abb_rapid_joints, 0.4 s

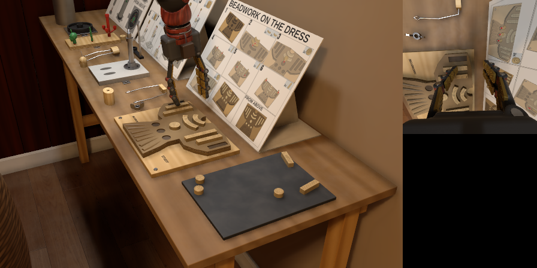R joints -5 27 55 45 -5 45 119, 750 51 58, 13 -5 -99, 93 -35 14, 72. Torso joints 260. Camera -22 -696 579, 63 58 -52, 67 -74 0
MoveAbsJ [-5.3,27.4,55.3,45.2,-5.0,44.7,119.3], vmax, fine, tool0;
g_MoveTo 71.5;
Set_torso [259.6];

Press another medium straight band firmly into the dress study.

MoveAbsJ [-5.4,26.1,55.3,45.9,-5.4,44.8,119.6], vmax, fine, tool0;
g_MoveTo 70.9;
